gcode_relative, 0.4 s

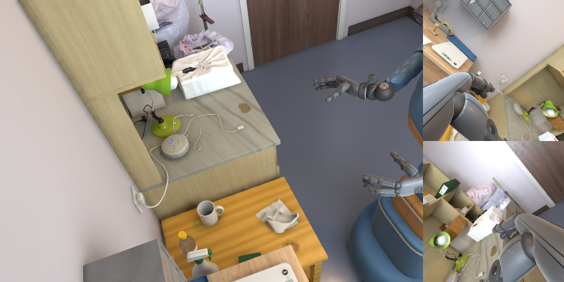R 308 -417 948, 98 -12 -14, -12 -99 -6, 96, tips 17 -13 122, 29 106 124, 6 107 125, -18 107 121. L 355 20 1005, 32 -94 -13, -94 -33 12, 96, tips 17 13 122, 29 -106 124, 6 -107 125, -18 -107 121. Camera 857 520 1914, -5 -67 -74, -94 28 -19

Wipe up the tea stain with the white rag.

T1 G91 G1 X6.8 Y4.1 Z1.2 A-1.1 B-1.0 C2.0 S84.8
T1 M100 (thumb) 0.0 11.0 2.0
T1 M100 (index) -1.0 -11.0 1.0
T1 M100 (middle) 0.0 -12.0 0.0
T1 M100 (ring) 1.0 -12.0 0.0
T2 G91 G1 X0.2 Y0.5 Z0.0
